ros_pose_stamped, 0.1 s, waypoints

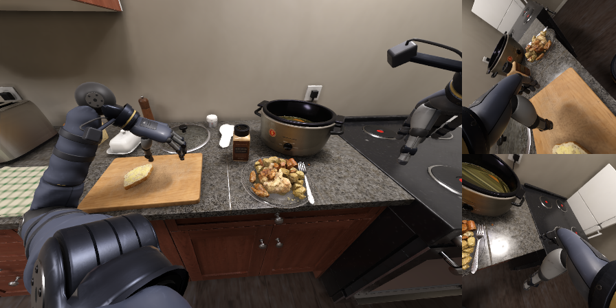R 575 -34 239, 0 0 -100, 100 0 0, 96, tips 15 -12 123, 21 106 124, 4 106 125, -13 107 122, -28 104 102. L 284 478 119, 12 12 -99, -75 66 -1, 81, tips 15 2 125, 21 -95 125, 4 -95 125, -13 -96 122, -28 -96 106. Camera 117 58 430, 60 53 -60, 66 -75 0
right_pose: {position: {x: 0.5755, y: -0.0338, z: 0.2393}, orientation: {x: -0.707, y: -0.707, z: 0.001, w: 0.001}}
right_gripper: {position: 0.0960}
right_thumb: {thumb_x: 0.0149, thumb_y: -0.0120, thumb_z: 0.1231}
right_index: {index_x: 0.0211, index_y: 0.1056, index_z: 0.1242}
right_middle: {middle_x: 0.0039, middle_y: 0.1063, middle_z: 0.1253}
right_ring: {ring_x: -0.0125, ring_y: 0.1067, ring_z: 0.1216}
right_little: {little_x: -0.0282, little_y: 0.1043, little_z: 0.1022}
left_pose: {position: {x: 0.2845, y: 0.4779, z: 0.1192}, orientation: {x: -0.409, y: 0.909, z: 0.028, w: 0.080}}
left_gripper: {position: 0.0815}
left_thumb: {thumb_x: 0.0153, thumb_y: 0.0015, thumb_z: 0.1247}
left_index: {index_x: 0.0210, index_y: -0.0948, index_z: 0.1255}
left_middle: {middle_x: 0.0038, middle_y: -0.0950, middle_z: 0.1252}
left_ring: {ring_x: -0.0127, ring_y: -0.0958, ring_z: 0.1218}
left_little: {little_x: -0.0281, little_y: -0.0964, little_z: 0.1065}

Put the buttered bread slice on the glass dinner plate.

right_pose: {position: {x: 0.5743, y: -0.0334, z: 0.2394}, orientation: {x: -0.707, y: -0.707, z: 0.000, w: 0.000}}
left_pose: {position: {x: 0.2534, y: 0.5209, z: 0.1160}, orientation: {x: -0.406, y: 0.910, z: 0.033, w: 0.075}}
left_gripper: {position: 0.0818}
left_thumb: {thumb_x: 0.0152, thumb_y: 0.0015, thumb_z: 0.1247}
left_index: {index_x: 0.0210, index_y: -0.0947, index_z: 0.1254}
left_middle: {middle_x: 0.0039, middle_y: -0.0949, middle_z: 0.1251}
left_ring: {ring_x: -0.0127, ring_y: -0.0960, ring_z: 0.1218}
left_little: {little_x: -0.0282, little_y: -0.0970, little_z: 0.1066}
